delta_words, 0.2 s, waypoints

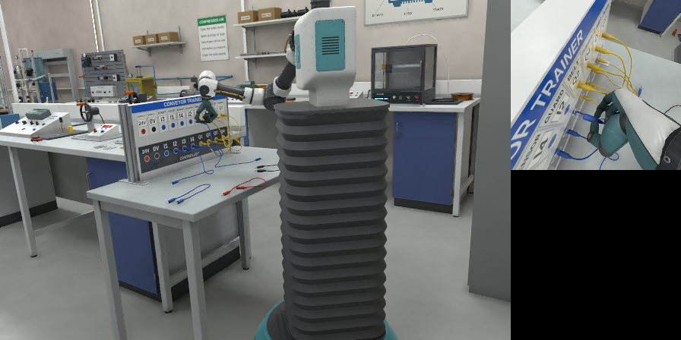R -278 270 2009, -54 84 -8, 54 42 73, 1, tips 19 34 106, 19 56 107, 7 45 63, -10 43 56, -22 42 51. Base. Camera 1256, -1 25 97, 100 6 0

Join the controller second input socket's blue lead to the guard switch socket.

R left 11 away 7 tipaway 0 close 1t501505498i500496498m500500500r500500500l500500500 B500500500
